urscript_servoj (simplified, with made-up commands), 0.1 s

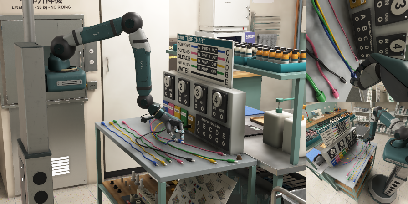R joints 32 64 112 -47 -51, 509 -301 89, 7 -59 -80, 99 11 0, 3, tips 15 35 124, 16 60 125, 6 46 62. Torso joints 879. Camera -388 -2023 707, 40 89 -22, 91 -41 0
servoj([0.5609, 1.1228, 1.9566, -0.8176, -0.8890])
rq_move(247)
set_thumb([0.015, 0.035, 0.124])
set_index([0.016, 0.060, 0.125])
set_middle([0.006, 0.046, 0.062])
set_torso([0.879])

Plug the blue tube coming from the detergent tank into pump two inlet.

servoj([0.5557, 1.0108, 2.1150, -0.8490, -0.9123])
rq_move(254)
set_thumb([0.017, 0.055, 0.116])
set_index([0.019, 0.039, 0.116])
set_middle([0.006, 0.045, 0.063])
